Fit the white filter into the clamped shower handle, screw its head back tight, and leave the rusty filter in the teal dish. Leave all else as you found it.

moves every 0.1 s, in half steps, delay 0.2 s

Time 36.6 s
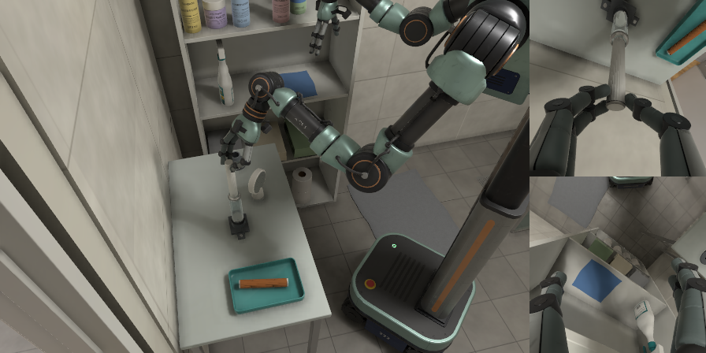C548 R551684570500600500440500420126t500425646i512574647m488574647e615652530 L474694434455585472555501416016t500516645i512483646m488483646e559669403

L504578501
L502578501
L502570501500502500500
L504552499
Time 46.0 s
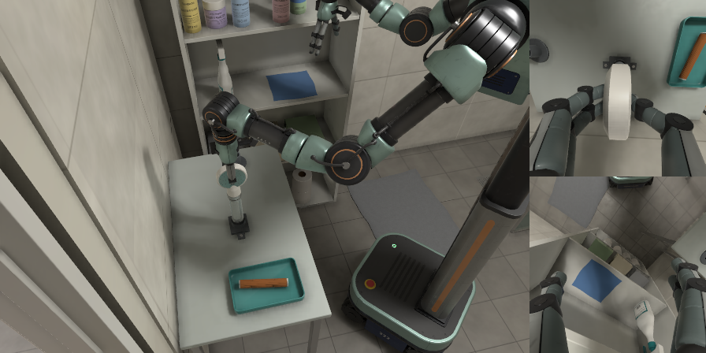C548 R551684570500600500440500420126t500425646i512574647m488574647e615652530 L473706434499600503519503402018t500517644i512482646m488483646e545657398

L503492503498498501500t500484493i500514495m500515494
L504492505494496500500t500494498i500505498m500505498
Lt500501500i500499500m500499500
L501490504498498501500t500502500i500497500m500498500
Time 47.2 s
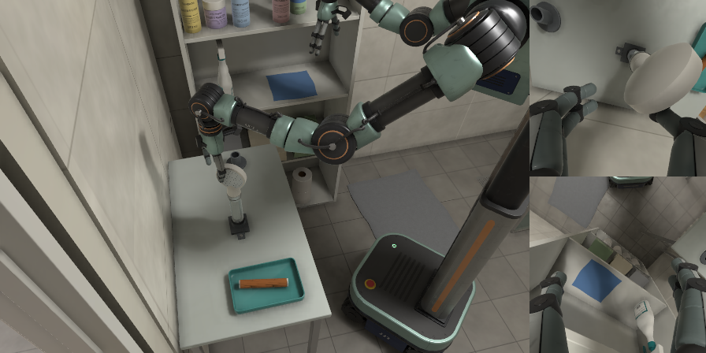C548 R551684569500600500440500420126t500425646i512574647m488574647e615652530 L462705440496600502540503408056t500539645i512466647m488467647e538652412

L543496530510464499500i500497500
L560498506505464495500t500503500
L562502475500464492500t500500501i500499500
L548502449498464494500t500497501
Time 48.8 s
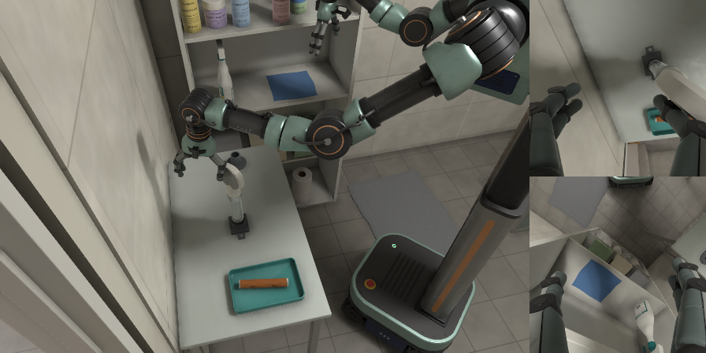C548 R550684569500600500440500420126t500425646i512574647m488574647e615652530 L451704435487599502598513487090t500553645i512446647m488447647e536648411

L574504490502466493500t500503500
L569500463500466492500t500504500
L551500436496464495500
L529500424495466497500t500503500
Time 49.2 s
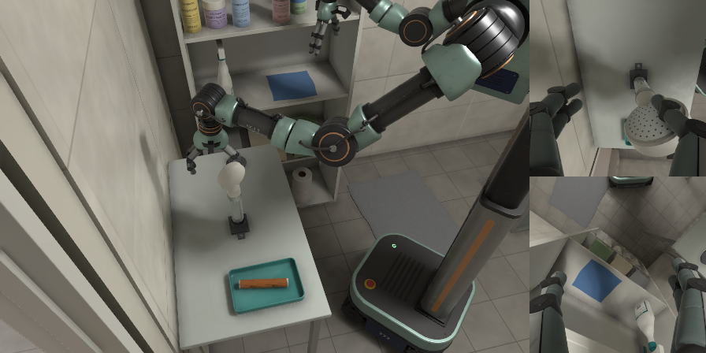C548 R551684570500600500440500420126t500425646i512574647m488574647e615652530 L461705440490599503599510512088t500552646i512446647m488447647e541654407

L504500422494466500500t500503500
L479496431494466502500
L460494451497466505500
L451494472500466506500t500498500
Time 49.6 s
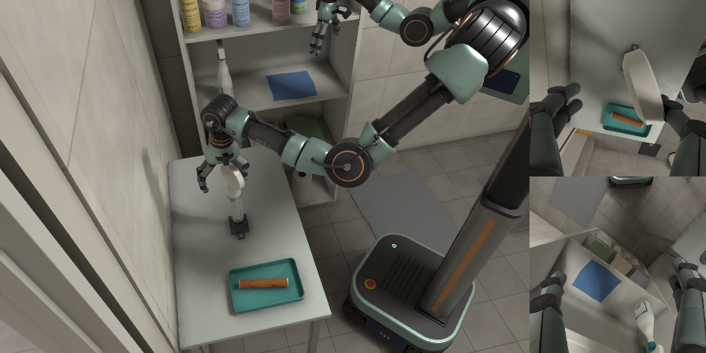C548 R551684569500600500440500420126t500425646i512574647m488574647e615652530 L467705426492600498593508536093t500557645i512446647m488447647e545655394

L453496503504466507500t500497501
L463496525506466507500t500496501
L485498544508466506500
L511500555509466502500t500498500
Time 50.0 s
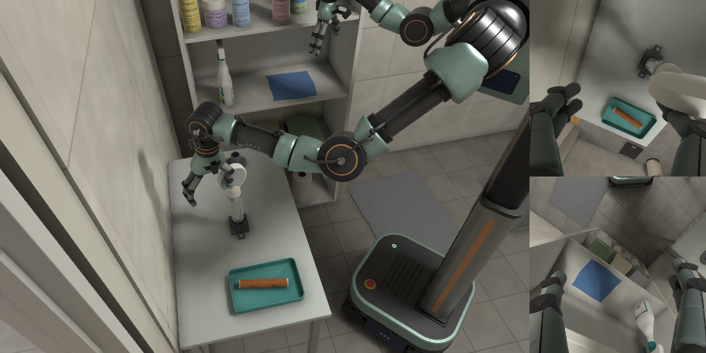C548 R551684569500600500440500420126t500425646i512574647m488574647e615652530 L458705419490599496581511558094t500558645i512446647m488447647e540651397

L540502553508466498500t500500499
L562502537507466494500
L580502511504466493500t500502499
L581500486502466493500t500502499
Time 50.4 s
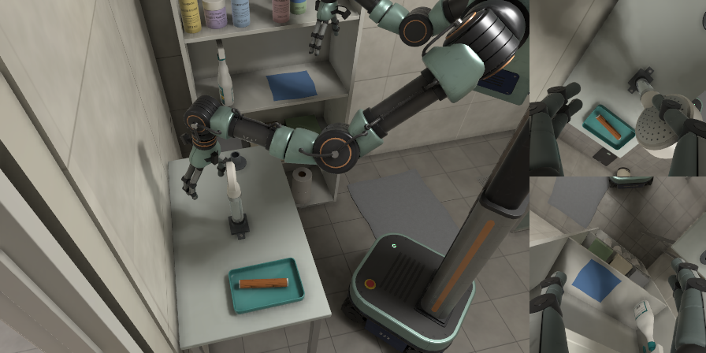C548 R550684570500600500440500420126t500425646i512574647m488574647e615652530 L458705428489599499564508577089t500553646i512446647m488447647e540652402

L570500466500466492500t500502500
L550500463500466492500t500502500
L523502494500466494500
L500504531503466495500
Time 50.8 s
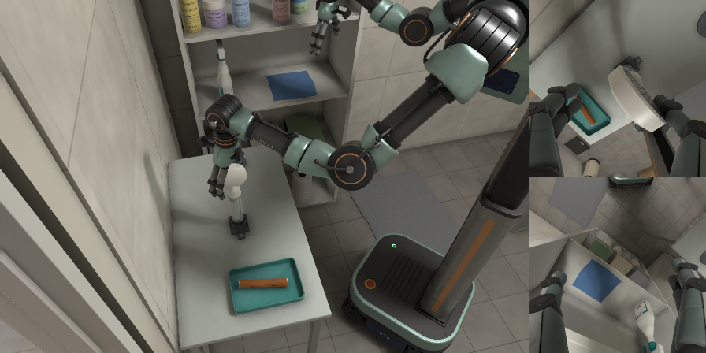C548 R551684570500600500440500420126t500425646i512574647m488574647e615652530 L473706427494600499543504590092t500555645i512446647m488447647e547657392

L490504548503466497500t500499500
L489502542503468497500t500494500i500504500m500504500
L492500525501474498500t500487500i500512500m500512500
L496498509499482498500m500512500
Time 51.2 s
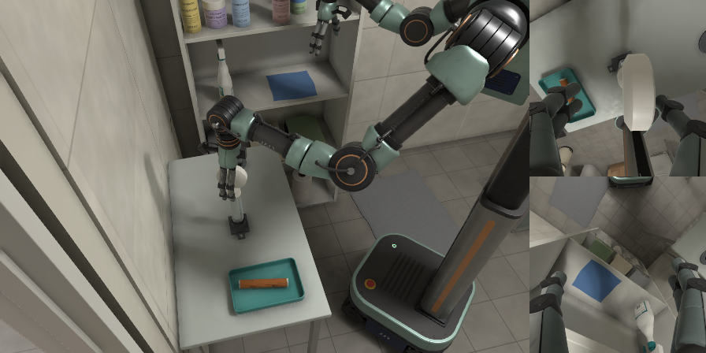C548 R551684569500600500440500420126t500425646i512574647m488574647e615652530 L474707430499600499520501598093t500556645i512446647m488447647e547657396

Lt500491500i500512500m500512500
Lt500495500i500512500m500512500
Lt500496500i500512500m500512500
Lt500495500i500512500m500512500
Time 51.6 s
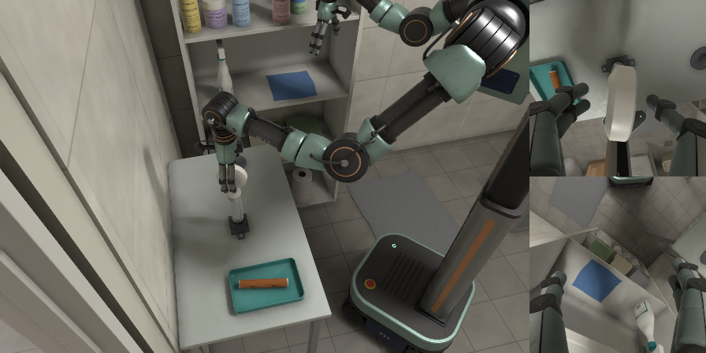C548 R551684570500600500440500420126t500425646i512574647m488574647e615652530 L473708434501600500506500600070t500544645i512457647m488458647e545657400

Lt500490500i500512500m500512500
Lt500488500i500512500m500512500
Lt500488500i500513500m500512500
L504496499t500488500i500512500m500512500
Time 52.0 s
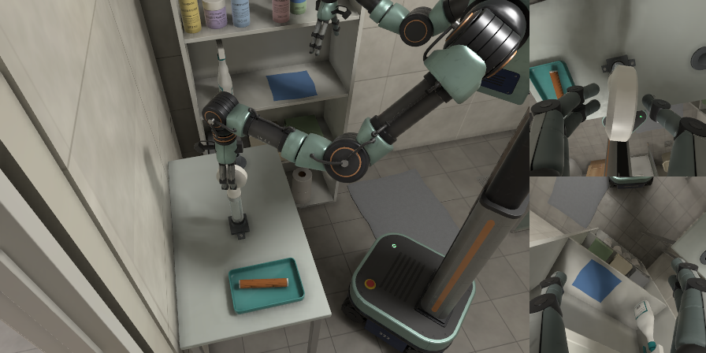C548 R551684570500600500440500420126t500425646i512574647m488574647e615652530 L473708434500600500506500600050t500538645i512471647m488472647e545657400

Lt500488500i500506500m500505500
Lt500488500i500505500m500501500
Lt500499500i500503499m500503499
Lt500492496i500510496m500512496
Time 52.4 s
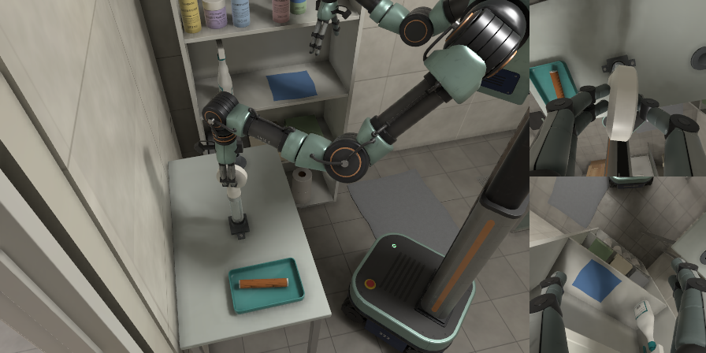C548 R551684569500600500440500420126t500425646i512574647m488574647e615652530 L473708433500600500506500600023t500523645i512484647m488483647e545657400

Lt500483491i500518492m500520492
Lt500478489i500520491m500522491
Lm500520491
Lt500477490i500519492m500521491
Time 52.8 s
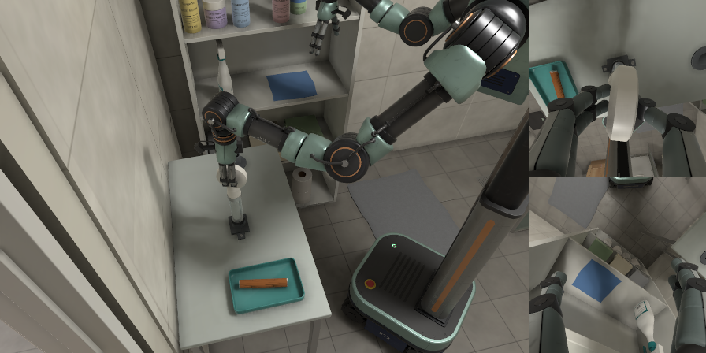C548 R551684570500600500440500420126t500425646i512574647m488574647e615652530 L473708433500600499506501600019t500521645i512486646m488484647e545657400

hold
hold
L504496501500520500500
L502496501500544500500
L502496501500562500500
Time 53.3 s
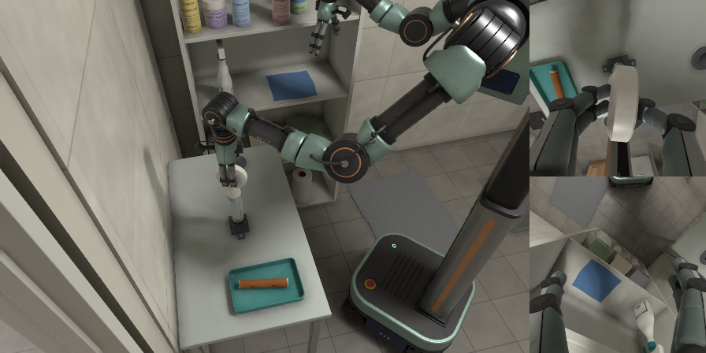C548 R551684569500600500440500420126t500425646i512574647m488574647e615652530 L473708433500600499506501600018t500521645i512486646m488485647e545657400

L502496501502572501500
L503496503502576501500
L504496501500576500500
L505496503500570500500
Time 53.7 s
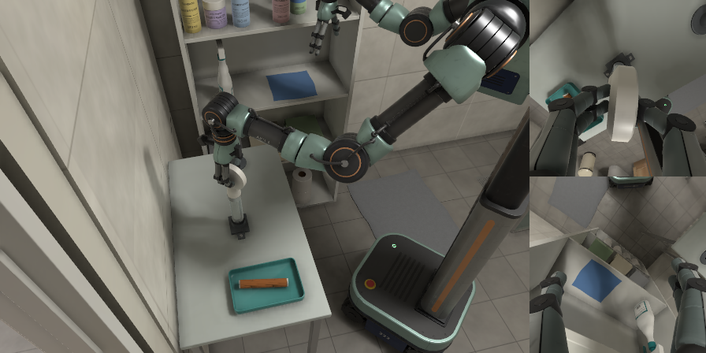C548 R551684570500600500440500420126t500425646i512574647m488574647e615652530 L472708433500600500551500586018t500521645i512486646m488485646e545657400

L505496503500562500500
L504496501500556500500
L504496501500552500500
L504496501500550500500
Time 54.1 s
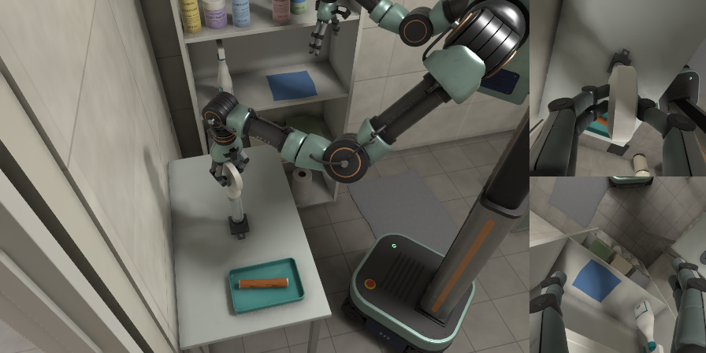C548 R551684570500600500440500420126t500425646i512574647m488574647e615652530 L472708434500600500585501553018t500521645i512486646m488485646e545657400

L504496501500548500500
L504496501500550500500
L504496501500548500500i500521491m500519492
L504496501500536500500
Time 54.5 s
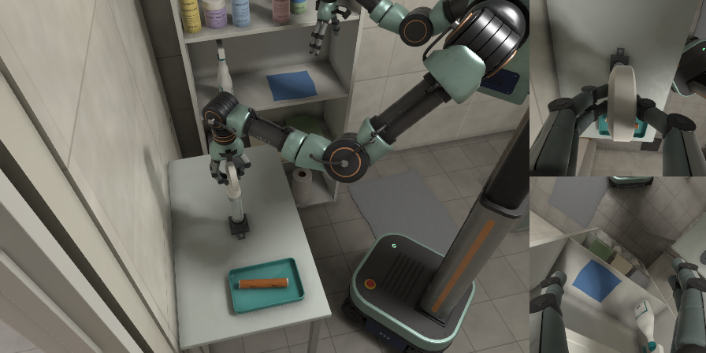C548 R551684570500600500440500420126t500425646i512574647m488574647e615652530 L472708434499600500598501521018t500521645i512485646m488486646e545657400

L504496501500526500500
L504496501500520500500
L504496501499520498500i500524490m500516493
L506496500499520498500
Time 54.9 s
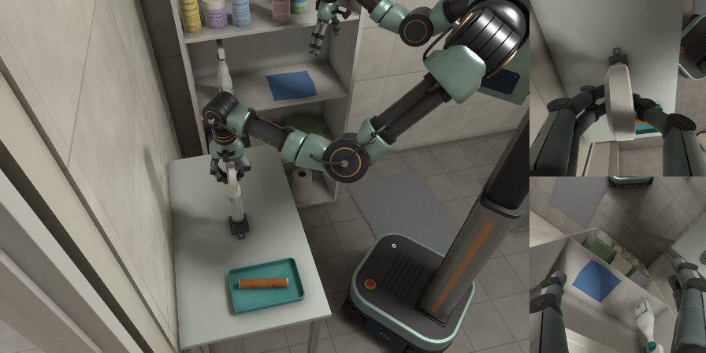C548 R551684570500600500440500420126t500425646i512574647m488574647e615652530 L472708434499600500600501498018t500521645i512484647m488488646e545657400

L504496501501494502500
L504498501501488502500
hold
hold
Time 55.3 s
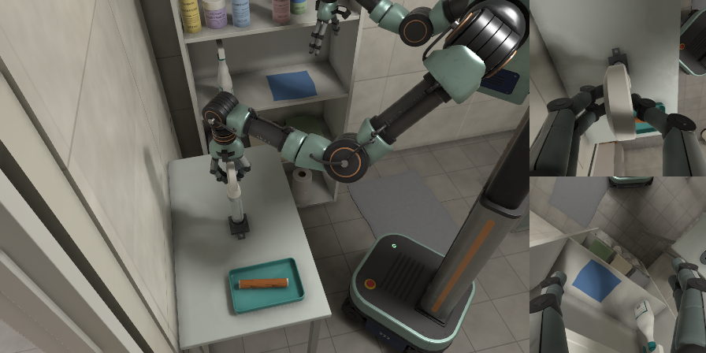C548 R551684570500600500440500420126t500425646i512574647m488574647e615652530 L472708434499600500600501495019t500521645i512483647m488488646e545657400

hold
L504496501t500488496i500513495m500508497
L504494501t500499500i500501500m500500501
Lt500501500i500499500m500499500
L504490501t500503500i500498500m500497500
L504472501t500503499i500497499m500497499
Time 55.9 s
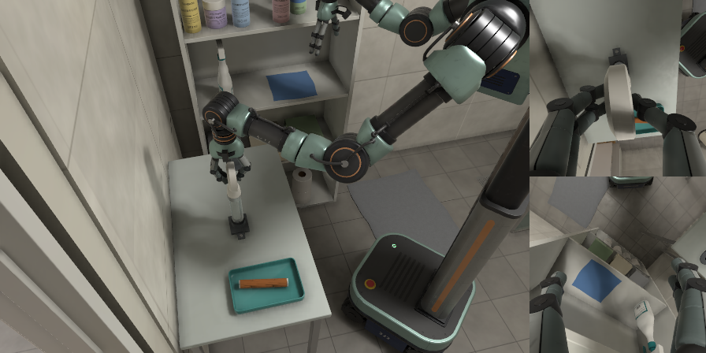C548 R551684569500600500440500420126t500425646i512574647m488574647e615652530 L472708434499600500600501498021t500522645i512482648m488486647e545657400

L502452499t500499499i500502499m500501499
L502438499t500507500i500490499m500489500
L504436505501500502500t500516500i500483499m500480500
L509442526503500510500t500524501i500476500m500474501
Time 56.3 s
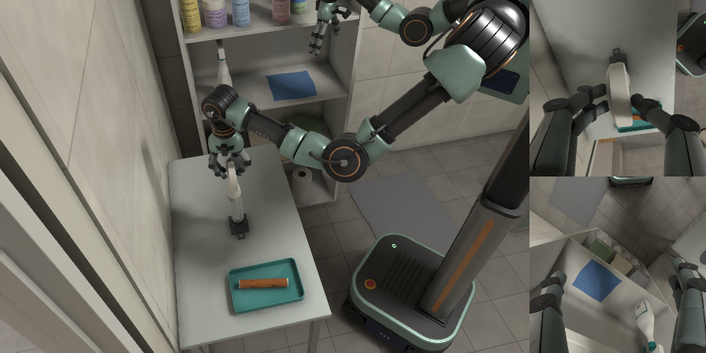C548 R551684570500600500440500420126t500425646i512574647m488574647e615652530 L472702434499600500600501497025t500524645i512480647m488484646e544656400

L514452550503500518500t500528501i500473500m500471500
L521458575505500526500t500529501i500472500m500471500
L524460589507500531500t500529499i500472499m500470499
L525466582508500531500t500517500i500480500m500479500
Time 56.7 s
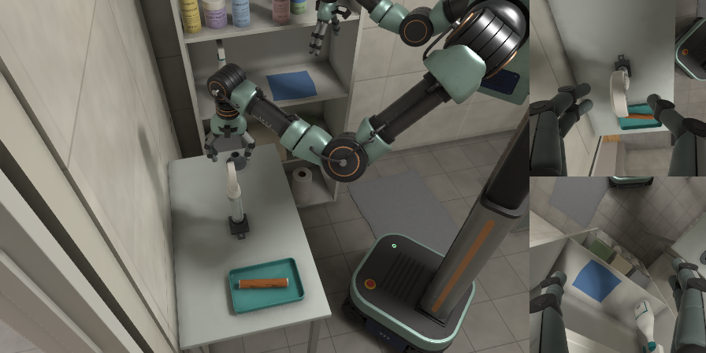C548 R551684569500600500440500420126t500425646i512574647m488574647e615652530 L473691441490599502599510497079t500551646i512454648m488456647e544656400

L521470571507500527500t500508500i500488500
L514478550507500519500t500504499i500492499m500492499
L511484534506500513500t500504499i500496499
L506492515t500502499
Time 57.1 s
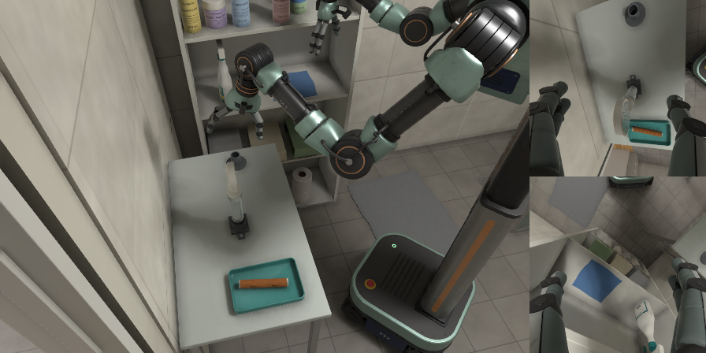C548 R551684570500600500440500420126t500425646i512574647m488574647e615652530 L477684457470595507595530498126t500572646i512429647m488430647e550663408

Lt500501500
L502498499
hold
hold
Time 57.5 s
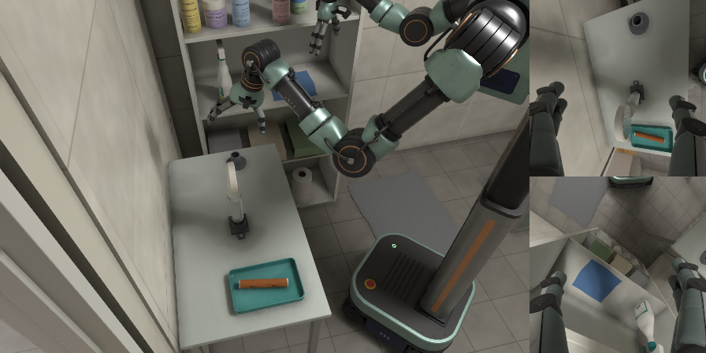C548 R551684570500600500440500420126t500425646i512574647m488574647e615652530 L477683460467594508594534499126t500575645i512426646m488426646e552665411

hold
hold
L503500497
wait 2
L502496499501500502500
hold
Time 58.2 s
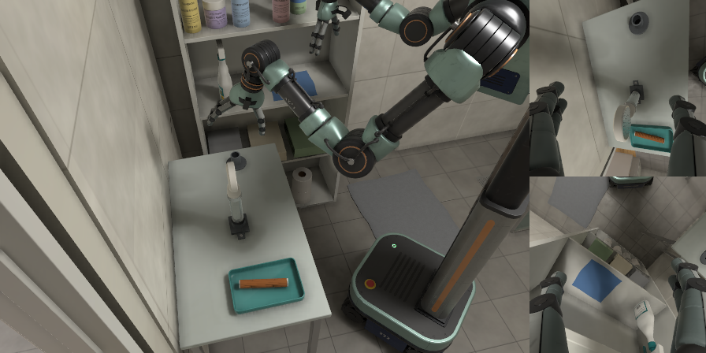C548 R551684570500600500440500420126t500425646i512574647m488574647e615652530 L477683460467594508594534499126t500575645i512426646m488426646e552665411

hold
hold
hold
hold
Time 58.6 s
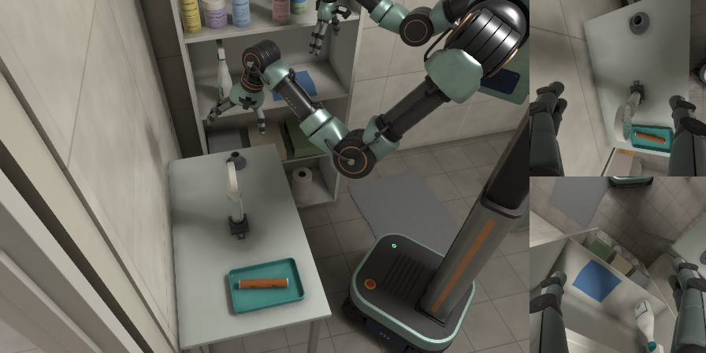C548 R551684570500600500440500420126t500425646i512574647m488574647e615652530 L477683460466594509594534499126t500575645i512426646m488426646e552665410

hold
hold
hold
hold
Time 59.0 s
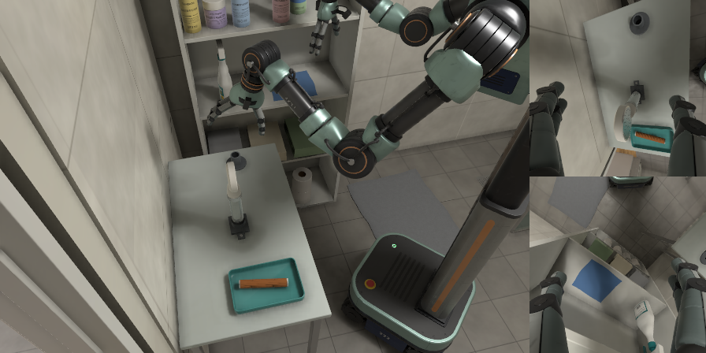C548 R551684570500600500440500420126t500425646i512574647m488574647e615652530 L477683460466594508594534499126t500575645i512426646m488426646e552665410

hold
hold
hold
hold
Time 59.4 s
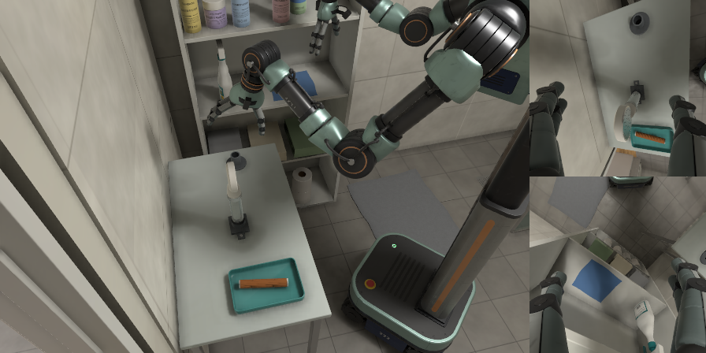C548 R551684570500600500440500420126t500425646i512574647m488574647e615652530 L477683460466594508594534499126t500575645i512426646m488426646e552665410

done
